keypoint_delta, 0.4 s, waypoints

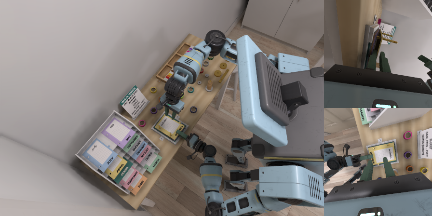R -44 1010 462, -15 97 -21, -81 0 58, 30. L -5 1188 429, -79 7 61, -7 -100 3, 10. Base. Camera 1224, -8 89 45, 100 9 0

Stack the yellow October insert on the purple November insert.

R500500500 L505500496500508501500499501 B500500500
